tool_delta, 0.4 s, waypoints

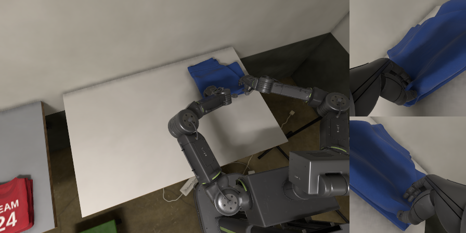R 398 1024 633, -2 100 6, -33 -6 94, 26, tips 12 19 104, 18 57 105, 4 58 105, -10 57 103, -23 75 92. L 217 1022 566, 0 100 2, 34 2 -94, 12, tips 13 -26 104, 17 -50 105, 4 -51 105, -11 -45 103, -23 -46 92. Base. Camera 1080, 1 92 40, 100 -1 0

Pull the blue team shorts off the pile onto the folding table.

R499505499505500500488t500505500i500492500m500493500r500490500l500500500 L500500500500500500499t500499500i500500500m500500500r500501500l500500500
